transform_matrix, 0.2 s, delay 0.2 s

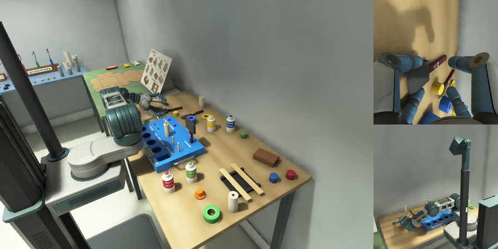R 531 414 42, 85 -17 -50, 21 -76 61, 70, tips 0 -45 158, 43 0 158, 0 44 158, -45 0 158. Base. Camera 132 -776 676, 35 77 -53, 88 -46 -8
matrix: 0.483 0.209 0.851 0.531 0.624 -0.764 -0.167 0.414 0.615 0.611 -0.499 0.042; gripper: 0.070; thumb: 0.000 -0.045 0.158; index: 0.043 0.000 0.158; middle: 0.000 0.044 0.158; ring: -0.045 0.000 0.158
base: 0.000 0.000 0.000

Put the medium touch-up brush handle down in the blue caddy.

matrix: 0.483 0.209 0.851 0.531 0.623 -0.764 -0.166 0.414 0.615 0.610 -0.499 0.041; gripper: 0.039; thumb: 0.000 -0.030 0.154; index: 0.022 0.000 0.152; middle: 0.000 0.023 0.152; ring: -0.022 0.000 0.151
